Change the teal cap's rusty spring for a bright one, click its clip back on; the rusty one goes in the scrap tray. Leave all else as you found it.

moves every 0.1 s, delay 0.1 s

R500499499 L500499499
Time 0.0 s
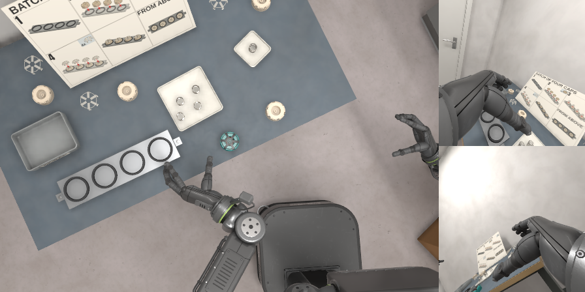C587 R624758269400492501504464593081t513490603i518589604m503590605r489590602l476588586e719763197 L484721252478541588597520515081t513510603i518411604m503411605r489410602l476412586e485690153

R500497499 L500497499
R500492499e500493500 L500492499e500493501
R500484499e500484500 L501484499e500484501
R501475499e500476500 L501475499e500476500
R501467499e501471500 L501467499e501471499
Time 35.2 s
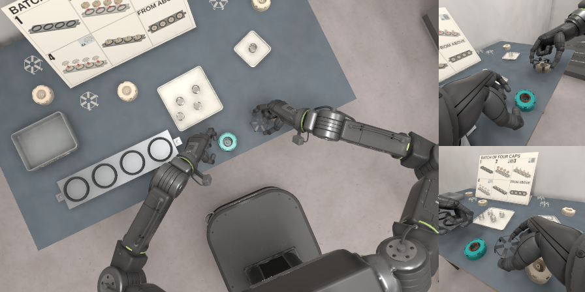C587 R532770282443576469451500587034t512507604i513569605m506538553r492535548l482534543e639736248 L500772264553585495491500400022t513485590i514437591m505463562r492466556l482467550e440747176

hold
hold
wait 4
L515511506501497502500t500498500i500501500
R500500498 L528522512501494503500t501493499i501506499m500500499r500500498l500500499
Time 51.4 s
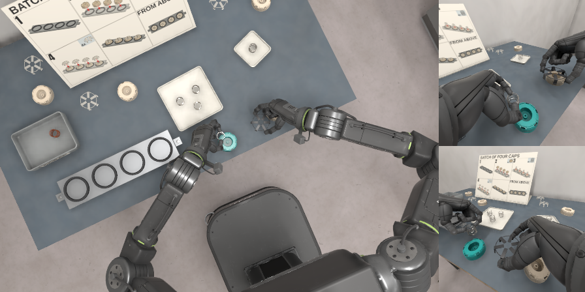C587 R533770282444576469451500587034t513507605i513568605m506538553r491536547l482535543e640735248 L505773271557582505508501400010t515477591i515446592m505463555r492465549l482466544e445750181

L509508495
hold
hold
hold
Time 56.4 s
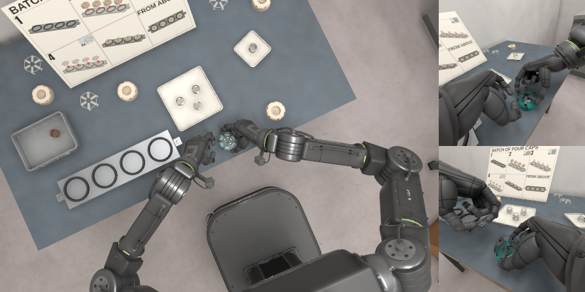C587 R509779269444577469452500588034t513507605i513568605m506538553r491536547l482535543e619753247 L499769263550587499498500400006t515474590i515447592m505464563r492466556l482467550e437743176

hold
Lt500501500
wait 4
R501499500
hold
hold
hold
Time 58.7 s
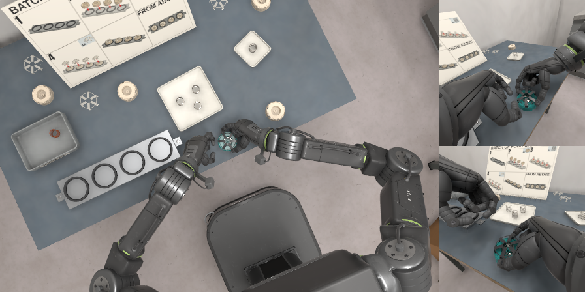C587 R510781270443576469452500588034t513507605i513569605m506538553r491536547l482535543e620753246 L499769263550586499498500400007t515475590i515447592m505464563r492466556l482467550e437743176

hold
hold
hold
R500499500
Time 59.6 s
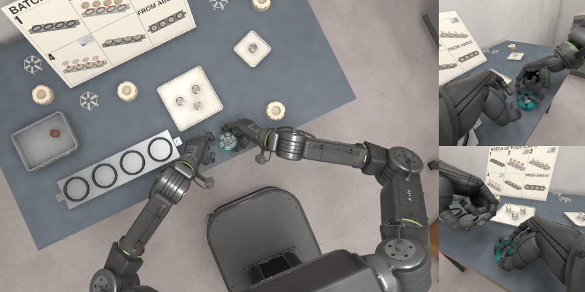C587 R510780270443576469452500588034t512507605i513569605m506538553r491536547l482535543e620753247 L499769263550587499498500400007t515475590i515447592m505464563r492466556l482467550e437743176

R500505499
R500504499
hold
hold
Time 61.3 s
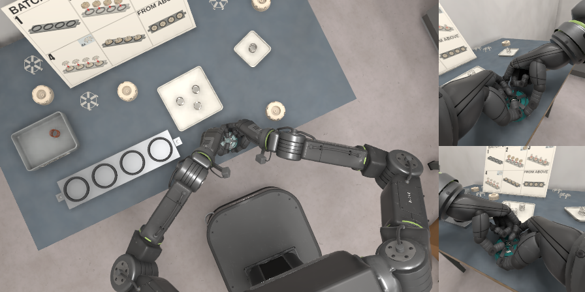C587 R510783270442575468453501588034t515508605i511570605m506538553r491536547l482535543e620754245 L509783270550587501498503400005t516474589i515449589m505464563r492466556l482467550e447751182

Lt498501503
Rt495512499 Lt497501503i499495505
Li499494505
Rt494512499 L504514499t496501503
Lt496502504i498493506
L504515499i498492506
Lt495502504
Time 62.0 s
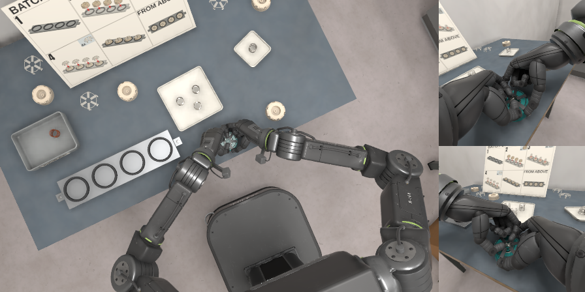C587 R510783270442575468454501589034t514507605i511570605m506538553r491536547l482535543e620754245 L509783270550587502498503400004t516474589i515449590m505464563r492466556l482467550e447752182

Rt493512499i504485499 Li498491506
Lt495503504
Li498490506
Lt495504504
L504514500t494507504i497486506
L502505499t494508504i497485506
L498494498t493509504i497484506
L489480493497501500500t494509504i497484506
L480468488t495507503i498487503
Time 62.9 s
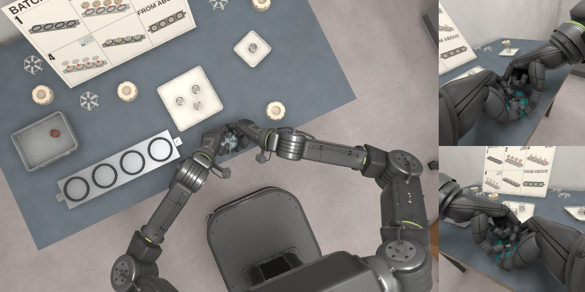C587 R510783270442575468454501589035t513506605i511570605m506538553r491536547l482535543e620754245 L509782269550587501498502400009t513476591i514444593m505464563r492466556l482467550e447751182

R500498497 L472459483t498506501i499490500
R500496497 L470460480t503498498i500500498
R501496497501500500500 L478472484t505496497i502509496
Rt499512499 L488484490i502510496
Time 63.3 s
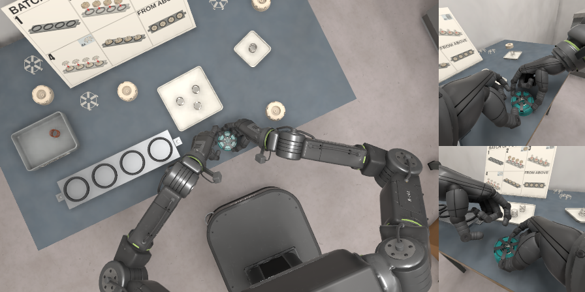C587 R510782270442575468453501588034t510507604i514568605m506538553r491536547l482535543e620754245 L502772265550587499498501400021t510482593i512433595m505464563r492466556l482467550e440746179

Lt502497498i501508497
R501499500t503512499
L500499499
Rt504513500i500488499
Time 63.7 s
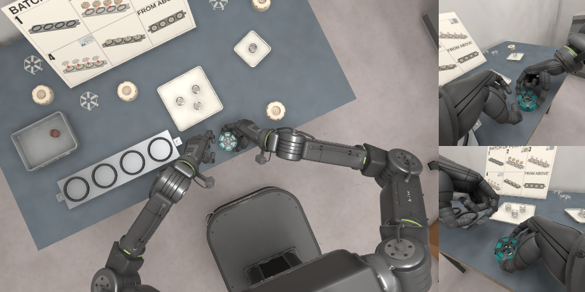C587 R510782270442575469453500588034t508507604i514568605m506538553r491536547l482535543e620754245 L499769263550587499498500400011t514477590i514443591m505464563r492466556l482467550e438743176

R500500499
R500501499t504511500i500490499
R500503499t502512499i500488498
R500504499t502513499
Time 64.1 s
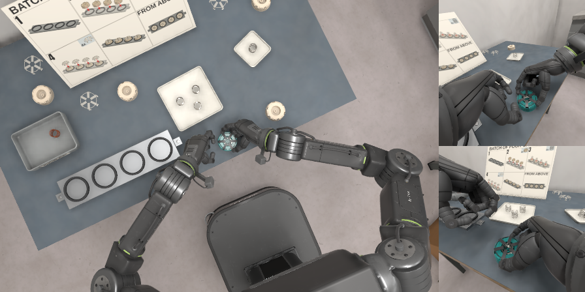C587 R510782270442575469453500588034t511507605i514568606m506538553r491536547l482535543e620754245 L499768263550587499497500400011t514477590i514444591m505464563r492466556l482467550e438743176

R500504499
hold
Rt500512499
hold
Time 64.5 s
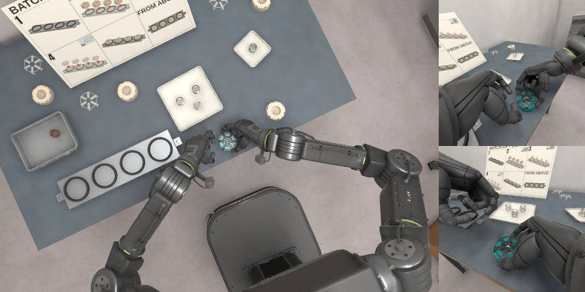C587 R510782270442575469453500588034t513507604i513568605m506538553r491536547l482535543e620754245 L499769263550587499497500400011t514477590i514444591m505464563r492466556l482467550e438743176

Rt500511499i501489499
Ri500490499
Rt499510500i500491500
Rt499507500i500493500 L500499498t500505500i499496500
Rt500502500i500498500 L497495492t500507500i499493500
Rt500499500i501500500 L493490483
Rt500499500i500501500 L488483473
R501500499t500498500i500502500 L484479465
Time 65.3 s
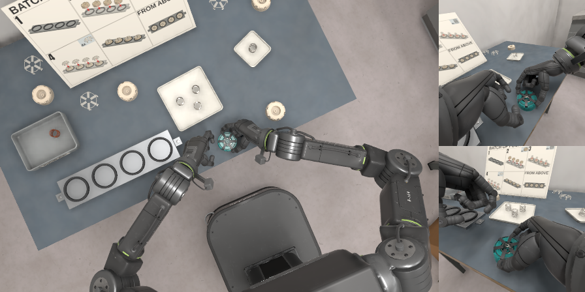C587 R510783270442575469453500588036t513505604i513569605m506538553r491536547l482535543e620754245 L498768261550587499497500400019t514483590i514438591m505464563r492466556l482467550e437743175

R506495501t500498500i500502500e506494505 L483476462
R513488503t500495500i500507500m500500501r500499501l500500501 L484478463e480472466
R525478503t499494500i499509500m500499505r500500503 L489483473
R536470501t499497500i499506500m500498506r500498505l500499503 L494490484
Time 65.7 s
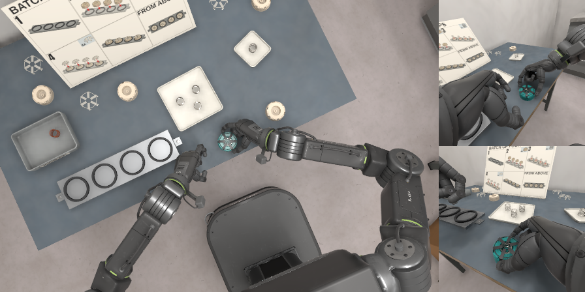C587 R511782270442575469453500588041t513502604i514573606m506538553r491536547l481535543e621753246 L493761251550587499498501400021t514484590i513437591m505464563r492466556l482467550e430736165

R546464498t500499500m500499506r500499503l501497504
R552461496t500501500m500500505r501498503l501499505
R554460495r501499503
R550462494
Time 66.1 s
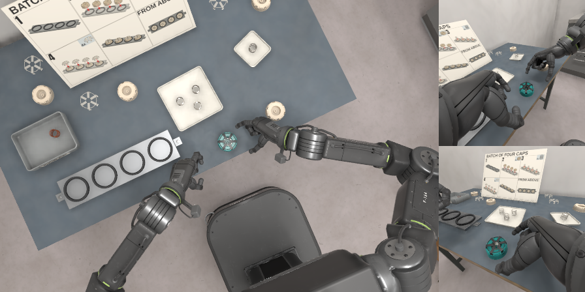C587 R523772270442575469453500588046t513499604i513579606m506536560r491534552l482532547e633744246 L491759247550587499498500400021t514484590i513437591m505464563r492466556l482467550e428732161

R536472495r500500502l500500502
R521484496m500500501
Rr499500501
hold
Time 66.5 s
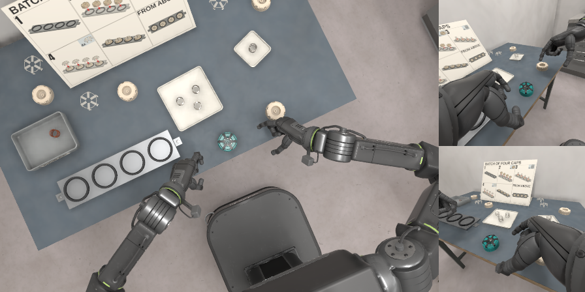C587 R536762269442575469453500588046t513499604i513579606m506536562r492533555l482533550e646733244 L491758247550587499497500400021t514484590i513437591m505464563r492466556l482467550e428732161

Rr500500501
R500499499
hold
hold
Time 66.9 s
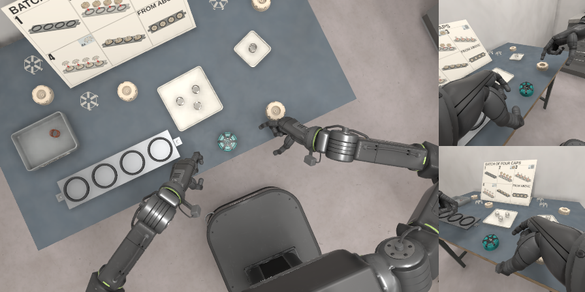C587 R537762268442575469453500588046t513499604i513579606m506536562r492533555l482533550e647732244 L491759247550587499497500400021t514484590i513437591m505464563r492466556l482467550e428732161

hold
hold
hold
hold
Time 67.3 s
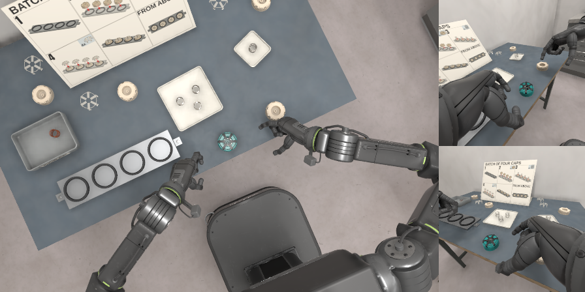C587 R536762268442575469453500588046t513499604i513579606m506536562r492533556l482533550e647732244 L491759247550587499497500400021t514484590i513437591m505464563r492466556l482467550e428732161

hold
hold
hold
hold
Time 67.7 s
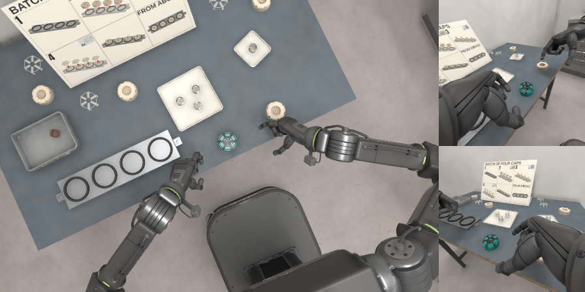C587 R536762268442575469453500588046t513499604i513579606m506536562r492533556l482533550e647732244 L491759247550587499497500400021t514484590i513437591m505464563r492466556l482467550e428732161

done
